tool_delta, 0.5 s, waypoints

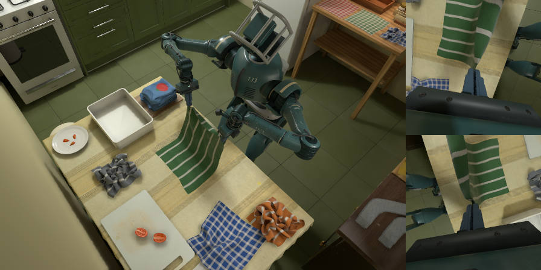R -65 1170 1027, 7 93 -37, -81 -16 -57, 2. L 108 1171 806, -25 97 5, 75 16 64, 3. Base. Camera 2180, 1 82 58, 100 -1 0

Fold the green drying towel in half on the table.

R485435529516500500501 L491566531484500501501 B500500500
